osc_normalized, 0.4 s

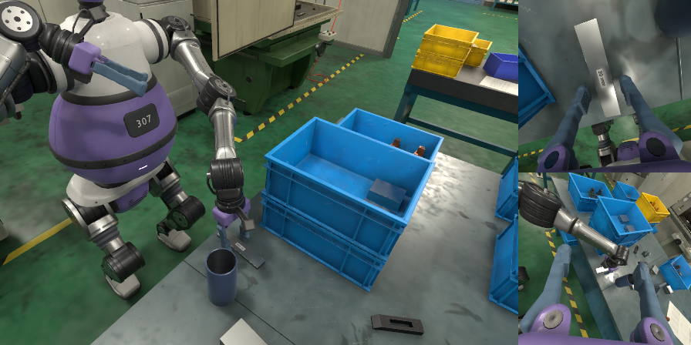R 374 -121 395, 61 61 -50, 78 -58 23, 100. L 605 -83 25, 14 -1 -99, -12 -99 0, 48. Camera 917 -476 669, -42 65 -64, 81 59 6

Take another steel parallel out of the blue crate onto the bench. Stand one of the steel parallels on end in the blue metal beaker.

[0.000, 0.000, 0.000, 0.000, 0.000, 0.000, -1.00, 0.025, 0.041, 0.522, -0.012, -0.032, 0.013, 0.04]
